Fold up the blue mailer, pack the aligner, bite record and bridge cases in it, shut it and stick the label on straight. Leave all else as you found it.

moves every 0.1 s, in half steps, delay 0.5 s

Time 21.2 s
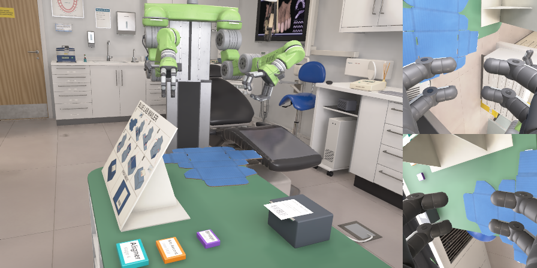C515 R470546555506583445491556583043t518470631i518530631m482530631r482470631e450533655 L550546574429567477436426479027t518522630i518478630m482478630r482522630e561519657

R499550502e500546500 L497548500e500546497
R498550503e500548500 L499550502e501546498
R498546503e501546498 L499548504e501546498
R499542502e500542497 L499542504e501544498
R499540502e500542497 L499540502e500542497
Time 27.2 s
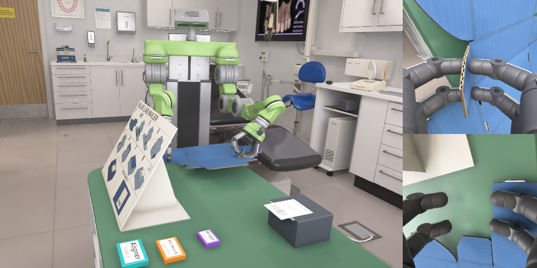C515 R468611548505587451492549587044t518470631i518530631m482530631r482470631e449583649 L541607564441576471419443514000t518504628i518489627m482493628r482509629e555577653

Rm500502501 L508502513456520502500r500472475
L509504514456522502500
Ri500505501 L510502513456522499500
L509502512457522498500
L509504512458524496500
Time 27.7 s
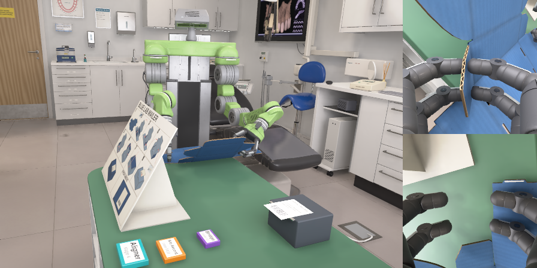C515 R468611548506587451492549587043t518470631i518529631m482531631r482470631e449583649 L541605567435556449424453545000t518504628i518488627m482493628r482509630e554591668

Rm500501501 L508506509458526493500i500521486r500473473
L510504507460528493500
Rm500501500 L511504506463530492500
L510502503464532491500i500521488m500522481
L509502502466534489500
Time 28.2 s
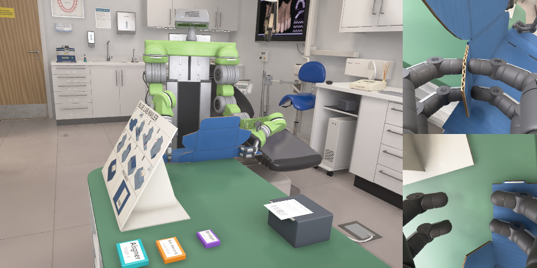C515 R468611548505587451492549587044t518470631i518530631m482530631r482470631e449583649 L541606570424534445436476574000t519504628i518489627m482493629r482508631e555598672

L509502502468534486500
L509500502469534484500
L507498500469532482500i500520489m500523479r500475475
Rm500502501 L507498500468532479500
L506498502470532477500
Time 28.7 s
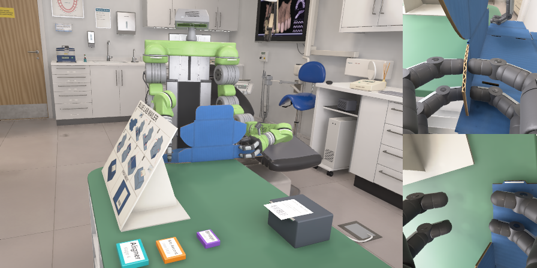C515 R468611548505587451492549587044t518470631i518530631m482530630r482470631e449583649 L541606572411521459460508591000t519504628i518489627m482492630r482507630e560596665

Ri500504501 L506498502468530476500
L503498502468528476500
L503496502468524473500
L502496504466522472500i500518489m500524477
L501498506464522471500
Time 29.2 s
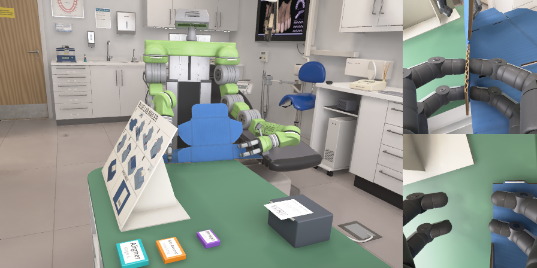C515 R468611548505587451492549587044t518470631i518530631m482530630r482470631e449583649 L541607573405526481492538592000t519505628i518490627m482492630r482506630e565587653

L500498507466520469500
Ri500504502 L500498507466518469500
L498498506467516468500i500518491r500476475
L497500508468514466500
Rm500503502 L495500506470514467500
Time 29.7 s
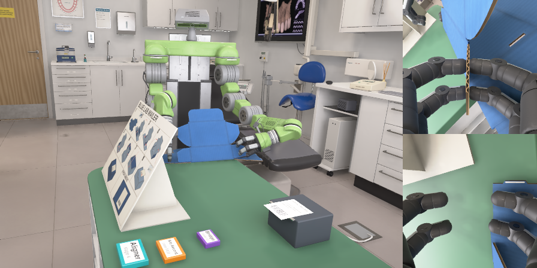C515 R468611548505587451492549587044t518470631i518530630m482529630r482470631e449583649 L541607574410543493523562575000t519505628i518490627m482491630r482506629e565583648

L496500505480508477500t500487490m500524476
R496522499 Le494518501
Ri500504501 Lt500488492i500520489r500475474
L500504500497500498500
hold
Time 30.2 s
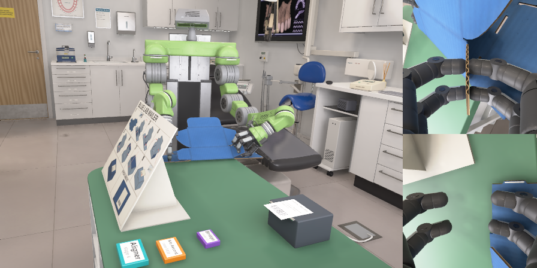C515 R468610548506587451492549587044t518470631i518530631m482529630r482470631e449582649 L540607576424564491552569550000t518504627i518489627m482491630r482506630e560585651

L500502500
Rm500503503
L501500498499498502500t500492494i500515493m500519483r500481482
L502500497510492513500t500497499i500505499m500507496r500493496
Rm500503502 L506500495522486524500t500501500i500500501m500499500r500501500
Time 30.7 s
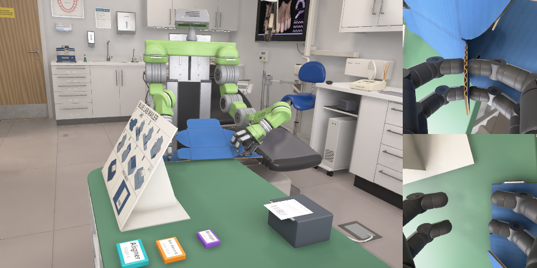C515 R468611548506587452492549587044t518470631i518530631m482529630r482470631e449582649 L540607576426566490555568548000t519504627i518488628m482491630r482506630e559586651

L508498493528484529500t500502500i500499500r500501500
Rm500503501 L508496493531482528500i500498499m500497500r500501499
Ri500503501 L505496494531480528500t500503500i500498499m500497500r500501499
L504500495532478527500t500508501i500494500m500493500r500507499
Re498512509 L504500495534476525500t500514502i500487500m500489500r500515499e512510504
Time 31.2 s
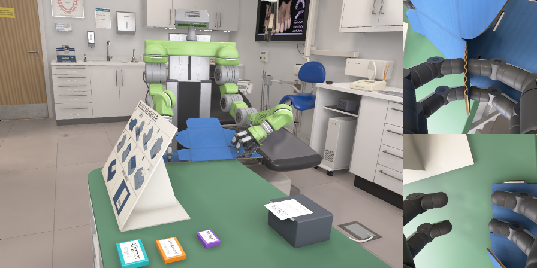C515 R468611548506587452492549587044t518470631i518530631m482530632r482470631e449582649 L541607575420559492545568557000t519504627i518488629m482491630r482507631e561585650

Rm500502500 L502500497532476524500t500512502i500486501r500515499
L501500498530474523500t500508502i500488501r500513500
L498502499532470521500i500493501r500509500
Ri500502500m500502500 L497502500530468520500i500498501r500506501
L497502500531468518500i500502500r500503501
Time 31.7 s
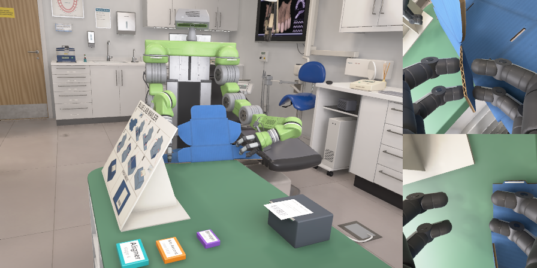C515 R468611548505587451492549587044t518470631i518530631m482530632r482470631e449582649 L542607573408538490514555582018t519514628i518479629m482484630r482515630e566583648

L497500500530466517500i500504500r500500501
Ri500503501 L497500500529466514500i500505500r500498501
L497498500532468511500i500505500r500495500
L497496498534468511500i500504500r500495500
Ri500503502 L496496495537472508500i500503499r500496500
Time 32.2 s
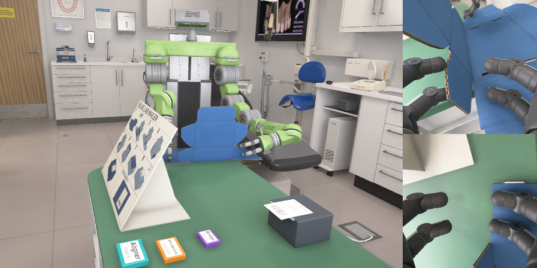C515 R468611548505587451492549587044t518470631i518530630m482530631r482470631e449582649 L543606572407525474481528594038t519522630i518468631m482478630r482528630e564591657

L499496494540478507500i500501500
L507492498535482506500i500502500
L516488505529486504500i500503500
L529480514516492502500i500504500
L533480520506498499500
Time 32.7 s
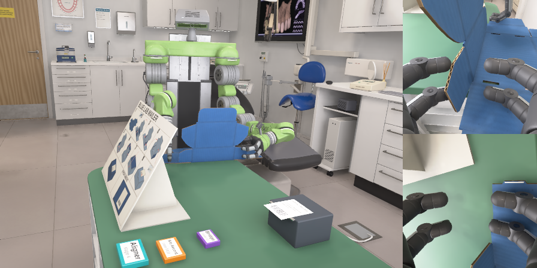C515 R468611548505587451492549587044t518470631i518530630m482530630r482470631e449582649 L543606571415527454451495587032t519522630i518474631m482478630r482523630e559597667

L520488513
Rm500502502 L505496504
Ri500502502
hold
Rm500502501
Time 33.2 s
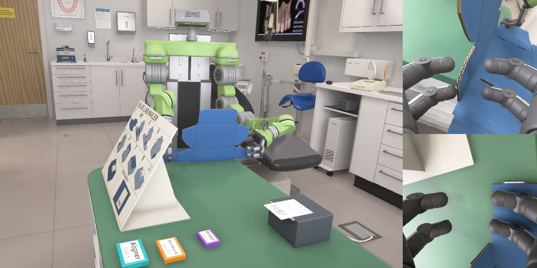C515 R468611548505587451491549587044t518470631i518530631m482530630r482470631e449582649 L549602573419533452443474578028t519522630i518477631m482478630r482522630e560594668

hold
hold
Ri500502501 L497500498
hold
Rm500502500
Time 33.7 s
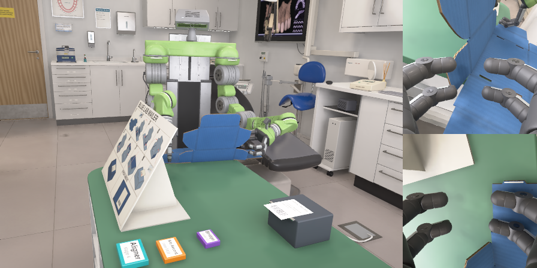C515 R468611548505587451492549587044t518470631i518530631m482530631r482470631e449582649 L550602574419533452443475578027t519522630i518478630m482478630r482522630e561594668

hold
Ri500502500
L498500513486510492500
L498502533465526476500
Rm500503501 L498504546452536467500
L498502549449540464500
L498502549449540464500
Ri500503501 L498502549448540466500
L498502549448540466500
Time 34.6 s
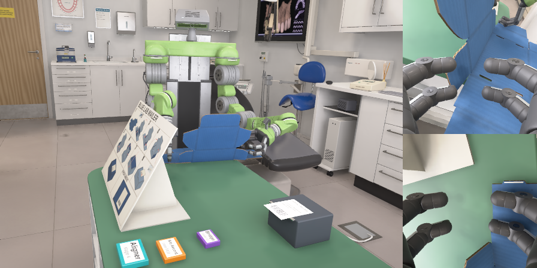C515 R468611548505587451491549587044t518470631i518530630m482530631r482470631e449582649 L549602576418534454447484583027t519522630i518478631m482478630r482522630e561595669

L498504549449540464500
L498504549449542464500
L496506549449542464500
Ri500503502 L490514547449542464500
L480524543452542464500e476506529
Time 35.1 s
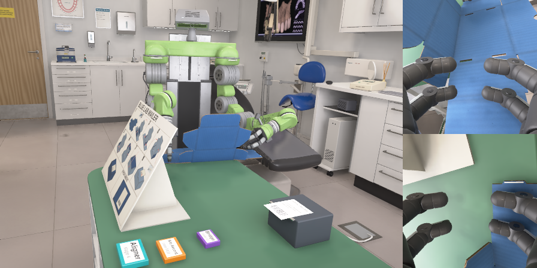C515 R468611548505587451492549587044t518470631i518530630m482530631r482470631e449582649 L549603589417543465483540590027t519522630i518478631m482478630r482522630e560597673

L472534537456542465500e472504531
L466544532461540468500e468510533
Ri500502501 L460540523471532476500e470514530
L456528512480520483500e473514522
L456514502489512492500
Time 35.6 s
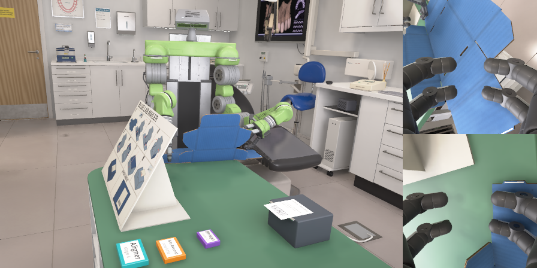C515 R468611548505587451492549587044t518470631i518530631m482530631r482470631e449582649 L548606603422556472532574559027t519522630i518478631m482478630r482522630e555599681

L458504496
L470500493
L485498496500500500500
hold
hold
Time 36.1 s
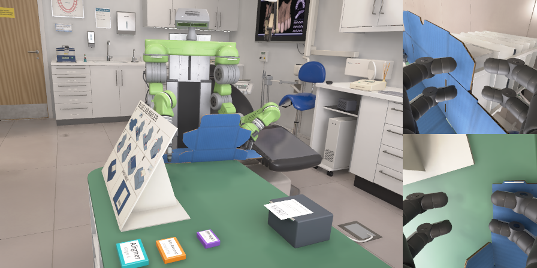C515 R468611548505587451492549587044t518470631i518530631m482530631r482470631e449582649 L538616609430566475562575523027t519522630i518478631m482478630r482522630e548603687

Lt500501500
L498494499502496501500t500496500i500505500m500505500r500495500
Ri500502501 L498490499502494501500
L497488500503494500500t500496500i500505500m500505500r500495500
L497486500503496500500t500497500i500505500m500505500r500495500
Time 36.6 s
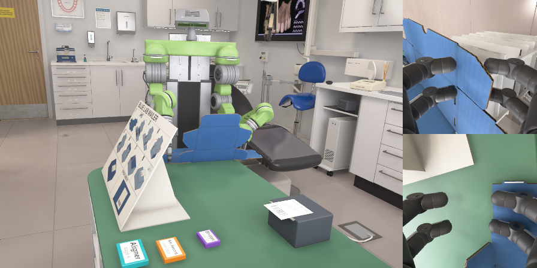C515 R468611548505587451492549587044t518470631i518530631m482530631r482470631e449582649 L533616608429567476563575522027t519522630i518478631m482478630r482522630e547603687

L497486500502496501500i500505500m500505500r500495500
L496486499503494502500t500497500i500505500m500505500r500495500
L496486499503494502500t500497500i500505500m500505500r500495500
L497486500502494501500t500496500i500505500m500505500r500495500
L498488499503496502500t500496500i500505500m500505500r500495500
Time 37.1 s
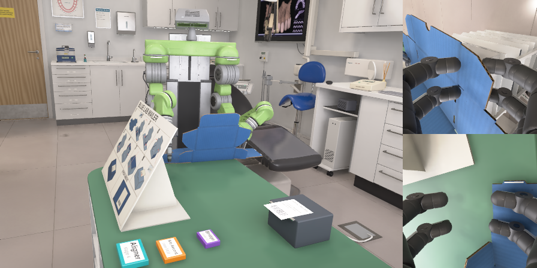C515 R468611548505587451492549587044t518470631i518530631m482530631r482470631e449582649 L533613608430567474562574526017t519517630i518484631m482484630r482517631e546602688

L498490499505496504500t500501500i500505500m500500499r500500499
L498494499506498502500t500500499i500501500m500502499r500498499
L500496497509498504500t500492495i500511493m500513492r500487492
L499496494516498509500t500483489i500520483m500523484r500477483
L502496494522498511500t500480485i500526477m500529476r500472476
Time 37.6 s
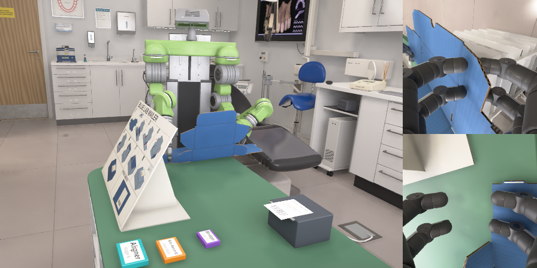C515 R468611548505587451492549587044t518470631i518530631m482530631r482470631e449582649 L533610608430566472559575530005t519513631i518491631m482490631r482511631e546601688

L506494492531496516500t500483487r500475479
L509494492538494519500t500484488m500529475
L510494490541492518500m500528475
L508494489541490518500i500526477
Ri500501501 L508494489542488521500m500528474
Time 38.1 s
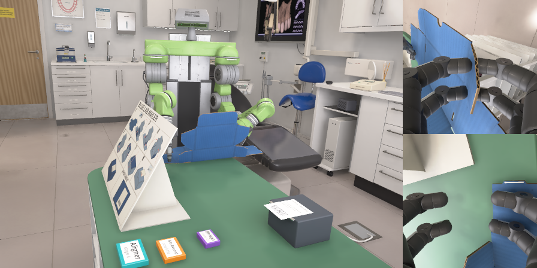C515 R468611548505587451492549587044t518470631i518530631m482530631r482470631e449582649 L532609607426563478552575540000t519509629i518494630m482491631r482506629e548597684

L510496490542486521500
L509500492538482519500
L509500494538480519500
L509500494537478520500
L509502494537476518500
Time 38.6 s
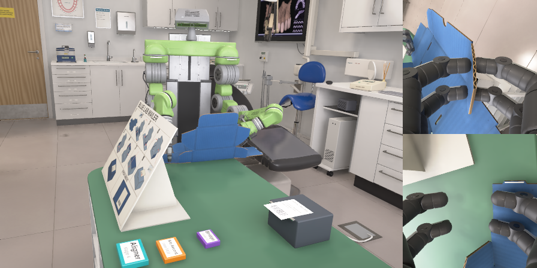C515 R468611548505587451492549587044t518470631i518530631m482530631r482470631e449582649 L533607604414551495534565568000t520509629i518494629m482492631r482507629e553586675

L509502494538476516500t499485489m500528473r500475479
L508502496539476514500
L508502496540474513500
L508502496540474510500
L507502498540474510500
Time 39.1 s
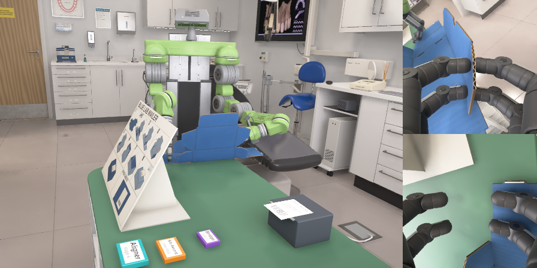C515 R468611548505587451492549587044t518470631i518530631m482530631r482470631e449582649 L535606602406534494509543590000t520509629i518494629m482492631r482507630e556584673

Re497516508 L507502498540474507500e493490522
Rm500503502 L507502498541472506500t499485490m500528471
L507502498540472503500e489504524
Rm500503501 L507502498540474503500e488514526
Re496508512 L505500496542474501500e489514522
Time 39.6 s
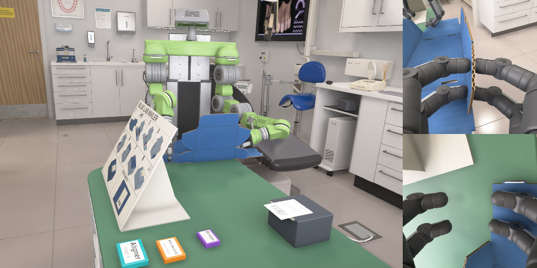C515 R468611548505587451492549587044t518470631i518530631m482530631r482470631e449582649 L535606600404524483484509598000t519509628i518494629m482492631r482507630e556585677

Re496502512 L505498496541476498500t501486491i500526478r500474477e488512519
Re497506510 L504498498541476498500e491512516
L502500497542476497500
L504500495542478494500
L504500495543480492500
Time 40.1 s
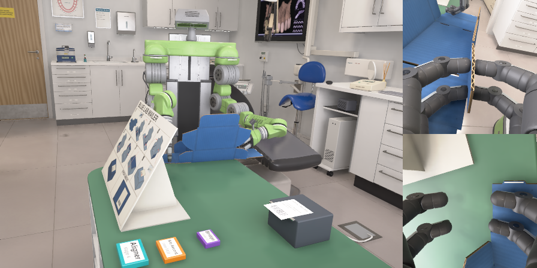C515 R468611548505587452492549587044t518470631i518530631m482530631r482470631e449582649 L536606598409527469462472588000t517509628i518494629m482493631r482507631e552586683

L502500494544482491500
L502500494544482491500
L500500493544482491500
L500500493544484488500
L500500493541486486500
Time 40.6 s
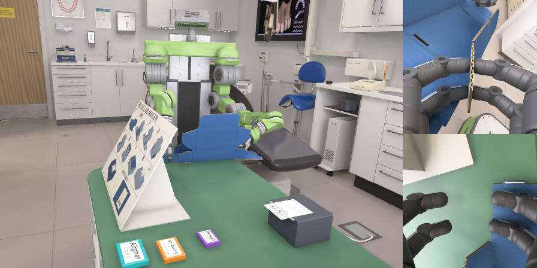C515 R468611548505587451492549587044t518470631i518530631m482530631r482470631e449581649 L536606596417541463445444562000t518508629i518494630m482493631r482507631e550586686

L499502494528492489500
Ri500501502m500503500 Lt500486491i500525479m500527470r500473475
hold
hold
Rm500504501
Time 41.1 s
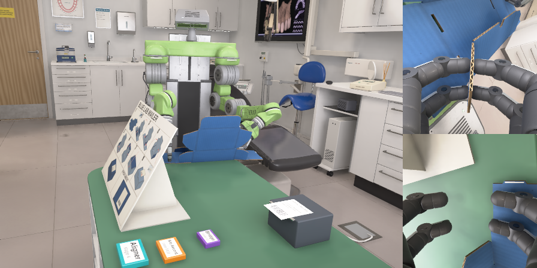C515 R468611548505587451492549587044t518470631i518530631m482529631r482470631e449581649 L536607594426560470433431528000t518509629i518495629m482493631r482507631e549579682

hold
Re496512509 L500502503496504502500t500491496i500516489m500519483r500482486e503512500
Ri500502501m500504501 L500500507480510507500t500499499i500504498m500504497r500496498
L500500510464516511500t500501500i500499500m500499500r500501500
Rm500504501 L502498511459518512500t500502500m500499500r500502500
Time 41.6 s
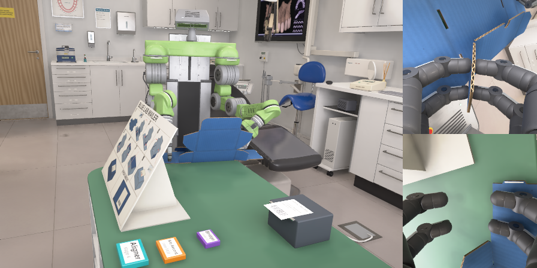C515 R468611548505587451492549587043t518470631i518529631m482529630r482470631e449581649 L536607594427562471431432525000t518510628i518495629m482493631r482507631e549579681

L502498511458520509500t500502500i500497500m500499499r500502500
L500498510457520508500t500502500i500497500m500499499r500503500
L498500509455522506500t500507502i500489501m500491499r500510500
L498502509456522505500t500514501i500484501m500484498r500514499
L500500507458524503500t500521500i500481501m500478498r500517500
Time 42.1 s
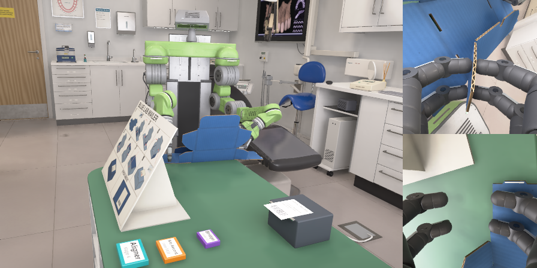C515 R468611548505587451492549587044t518470631i518530631m482530631r482470631e449581649 L537607596421550465439436547001t518512629i518494629m482491632r482508631e549585684

L498500506459526502500t501524504i500481504m500475501r500518503
Rm500505501 L496502505460526500500t501516511i500482510m500474508r500517509
L498502506460526497500t501505510m500482509
L498500506459524494500t500496504m500497507
Ri500501501 L496500509457518490500i500499501m500507503
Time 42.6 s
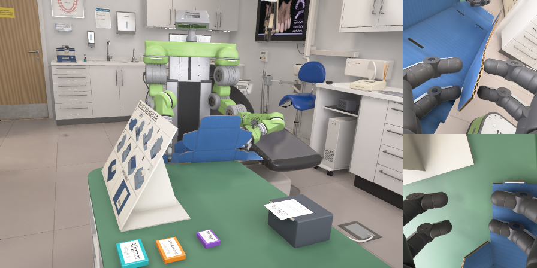C515 R468611548505587451492549587044t518470631i518530631m482530631r482470631e449581649 L537606598412532465455462581033t518528630i518479630m482476630r482522631e551589685

L498498513457510490500m500509501
L505496516462504491500t500499499m500506500
L517492518470500493500t500501500
L535486516484500495500t500501500
L538484513
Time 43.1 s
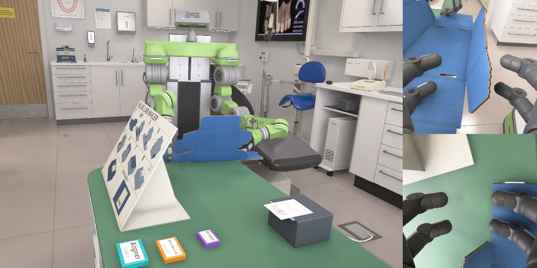C515 R468611548505587451492549587044t518470631i518530631m482530631r482470631e449581649 L536606600406524475474500597062t519539640i518461640m482455640r482539640e554591681

Rm500504501 L521492506
L504498501
hold
L497498500500500500500
hold
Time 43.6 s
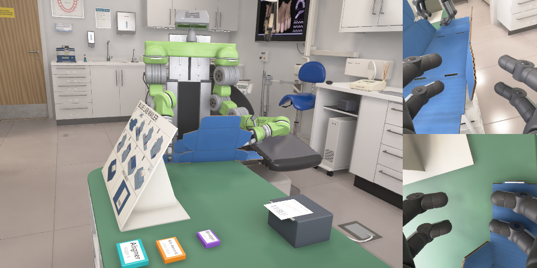C515 R468611548505587451492549587044t518470631i518530631m482530631r482470631e449581649 L543604604407524471476523594062t518539640i518461640m482460640r482539640e554592684

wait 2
R487516498 L490500497
R479516494 L480500493
R474518491 L479500492
R474518491 L479500492
R473518492 L479498492
R475518494 L479498492
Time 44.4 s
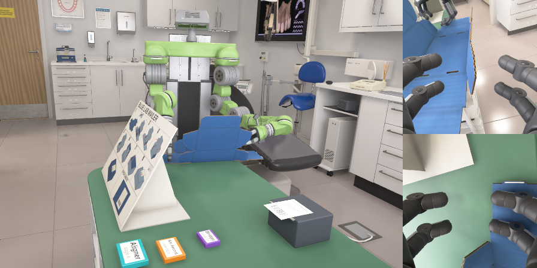C515 R468611548505587451492549587044t518470631i518530631m482530631r482470631e449581649 L544603605407524471476523594062t518539640i518461640m482460640r482539640e555592684

R476516492m500502501 L478500493
R476516492 L479500494
R481518496i500503500 L488500496
Rm500501501
hold
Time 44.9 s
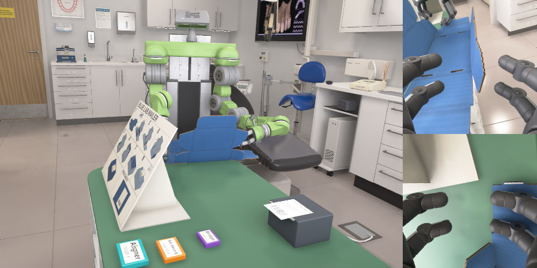C515 R463611545505587451492549587043t518470631i518529631m482531631r482470631e447581648 L538603602407524471476523594062t518539640i518461640m482460640r482539640e553593684

hold
L512494491482508481500
L524490481463516460500
Ri500504502 L530490477457520450500
Rm500501502 L528490479457520450500
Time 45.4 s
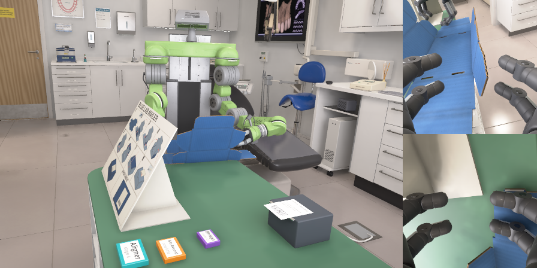C515 R459611544505587451492549587043t518470631i518529630m482530631r482470631e446580647 L535603601407524471476523594062t518539640i518461640m482460640r482539640e552593684

L524490478455522454500
Ri500504501 L522490477454524455500
Ri500505501 L518492473453528460500
L512498471453532462500
L507500468451538468500
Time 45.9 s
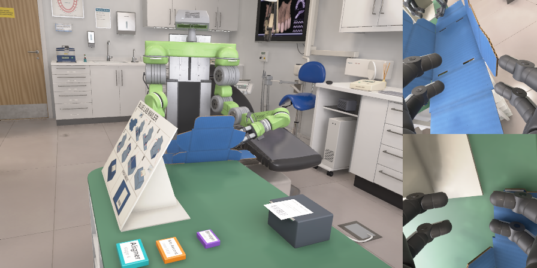C515 R459611544506587451492549587043t518470631i518529631m482530631r482470631e446580647 L542602597415545473502554584062t518539640i518461640m482460640r482539640e555590678

Rm500500501 L502502467452544471500
Ri500505501 L500504467452546474500
L496504465451546476500
L496504465451546476500
L497504468452546474500
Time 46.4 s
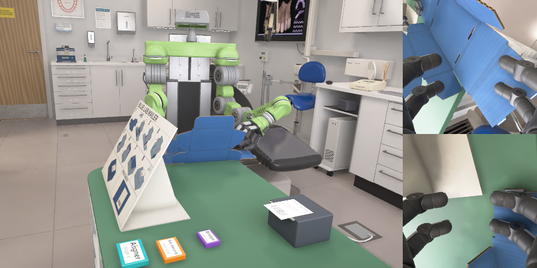C515 R459611544506587451492549587043t518470631i518529631m482530631r482470631e446580647 L547602589427562471546576546062t518539640i518461640m482460640r482539640e558590670

Ri500506501m500499500 L497504468452546474500
L496504465451546476500
L489504464452544477500
L478504466458538479500
L458502473475522486500
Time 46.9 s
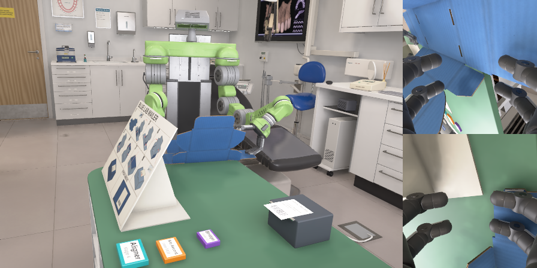C515 R459611544506587451492549587043t518470631i518529631m482530631r482470631e446580647 L547603580431567474572568484062t518539640i518461640m482460640r482539640e560590660

L441498486
L450496513509488504500
L470494537523474510500
L474494548529470512500t500498500
L471494548530470513500
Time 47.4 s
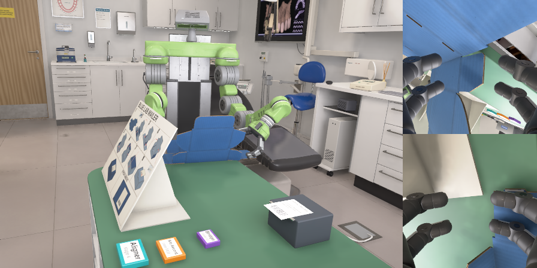C515 R459611544505587451491549587043t518470631i518529631m482530631r482470631e446580647 L543605570435571473568539438062t518539640i518461640m482460640r482539640e558591653

L466496545531468516500t500495500
L461496536531464516500
L454496521532462514500
L449496504530464513500t500501500
Rm500500501 L450500487526472512500r500498500
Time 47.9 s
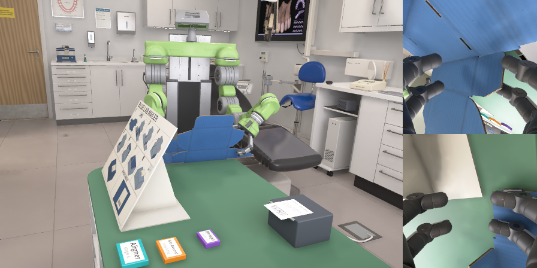C515 R459611544505587451491549587043t518470631i518529631m482530631r482470631e445580647 L534603579436571471576553461064t518541640i518461640m482460640r482539640e552594661

L453502472518480509500
Ri500506501 L458504466511488506500
L459506464506492505500
L460508463505494504500r500498500
L466508465
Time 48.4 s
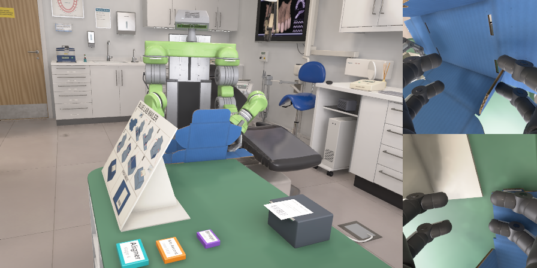C515 R459611544505587451491549587043t518470631i518529631m482530631r482470631e445580647 L522602582436571470574567503062t518539640i518461640m482460640r482540640e546596666

Rm500501501 L478504479r500498501
L495500496499498502500
L514496515502496501500
Rm500502501 L530492527503494502500
L540490527505492504500r500501500
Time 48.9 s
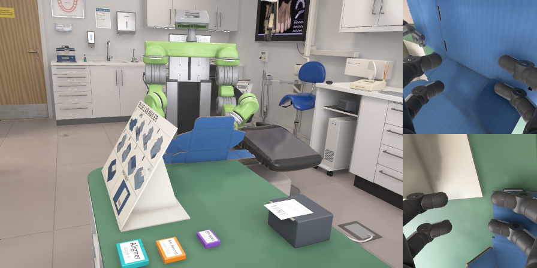C515 R459611544505587451491549587044t518470631i518530631m482529631r482470631e446580647 L511604572436571470571569514062t518539640i518461640m482460640r482539640e543593659

L547490520508488503500
L552490517509482504500r500502500
L557492518509478504500
L571494528509472504500
L580498540511464506500
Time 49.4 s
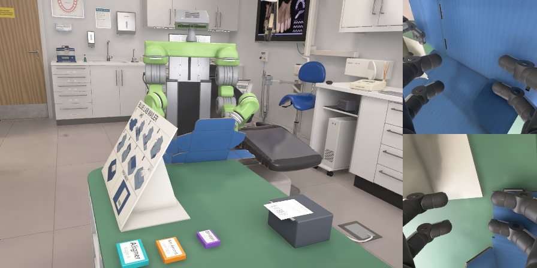C515 R459611544505587451491549587044t518470631i518530631m482529631r482470631e446580647 L516603576436570469569570518062t518539640i518461640m482460640r482537641e544594663

L568500556510458507500
Ri500505502m500503502 L547500570508456506500
L510500580506460505500
Rm500503501 L477502578508466503500
L448502543506480502500
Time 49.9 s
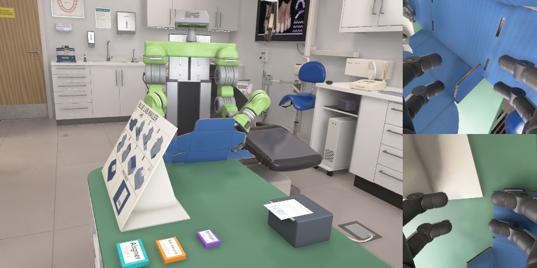C515 R459611544505587451491549587044t518470631i518530631m482529631r482470631e446580647 L534601583442570459558571540062t518539640i518461640m482460640r482539640e549595671

L438502503503492502500
L466502472502494504500
L502502457505492506500
L513500450
L508500449503498502500
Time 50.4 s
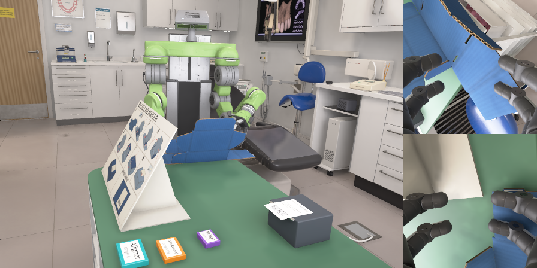C515 R459611544505587451491549587044t518470631i518530631m482529631r482470631e446580647 L535601601455571445537571560062t518539640i518461640m482460640r482539640e542602693

Ri500504501m500504501 L496500449
L483498452
L468498469496504499500
Rm500505501 L451498486494512498500t500497500r500500499
R500516503 L445498496492526494500t500496500r500501499
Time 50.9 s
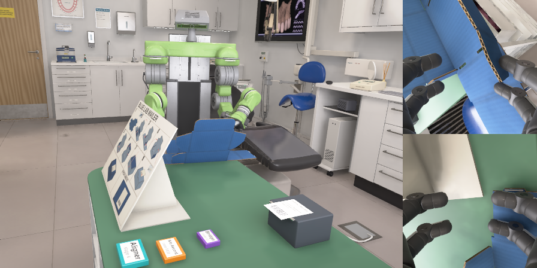C515 R459611544505587451491549587044t518470631i518530631m482529631r482470631e446580647 L533601589454571446532569565063t518540640i518461640m482460640r482539640e543600684

L443498502490540493500t500496501
Ri500503502 L444498505490548493500
L447498508489550494500t500497500
L448498509489552494500
Ri500503501 L453498510491548496500t500499500
